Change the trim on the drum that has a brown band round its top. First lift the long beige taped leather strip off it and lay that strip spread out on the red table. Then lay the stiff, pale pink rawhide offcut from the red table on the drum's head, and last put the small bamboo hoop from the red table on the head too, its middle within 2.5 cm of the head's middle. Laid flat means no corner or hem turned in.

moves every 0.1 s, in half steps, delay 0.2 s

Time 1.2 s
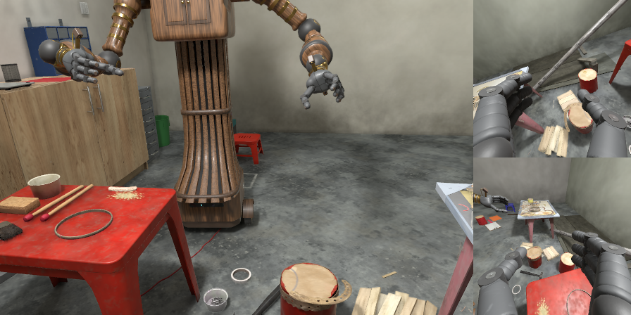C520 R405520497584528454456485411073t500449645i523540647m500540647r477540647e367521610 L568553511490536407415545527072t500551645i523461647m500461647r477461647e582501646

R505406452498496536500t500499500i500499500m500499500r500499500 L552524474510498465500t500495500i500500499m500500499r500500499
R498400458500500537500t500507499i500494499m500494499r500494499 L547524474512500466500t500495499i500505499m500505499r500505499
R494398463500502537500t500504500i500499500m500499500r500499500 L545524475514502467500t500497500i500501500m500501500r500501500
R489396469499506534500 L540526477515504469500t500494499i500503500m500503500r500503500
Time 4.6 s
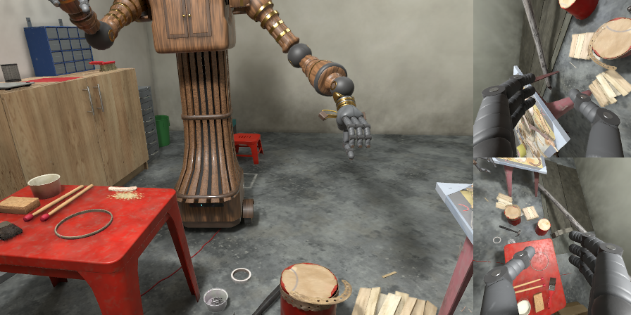C520 R400476479547573451467463413056t500462645i523535646m500535646r477535646e380495567 L586587489498567426493574567055t500537645i523465647m500465647r477465647e565525612

R500518500e500522500 L500518500e502522501
R498524499e500526500 L502524501e502526501
R500528500e500530500 L502530501e502530501
R500536500e500538500 L499536502e500538500
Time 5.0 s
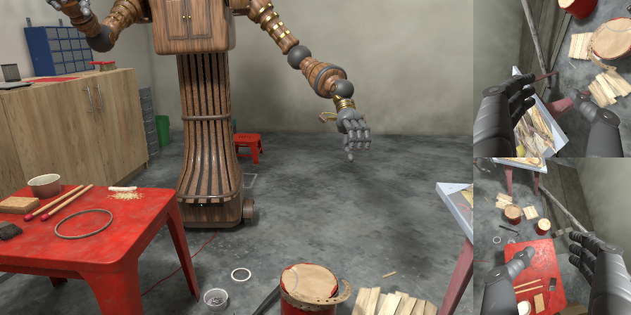C520 R401479479547573451467463413056t500462645i523535646m500535646r477535646e380498567 L586590489498567426493574567055t500537645i523465647m500465647r477465647e565528612

R500542500e500544500 L500542500e498542499
R500546500e501546503 L500546500e497542497
R500548500e500548504 L500550500e495542496
R499544502e501546503 L500546500e497542497
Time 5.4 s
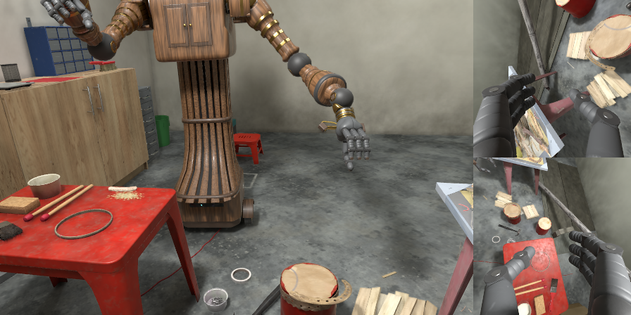C520 R401487479547573451467463413056t500462645i523535646m500535646r477535646e380506567 L586598489498567426493574567055t500537645i523465647m500465647r477465647e565535612

R499540502e500544500 L500540500e500542500
R500540500e500544500 L500540500e502542501
R500544500e502544501 L499544502e500542500
R500540500e500542500 L499540502e500540500
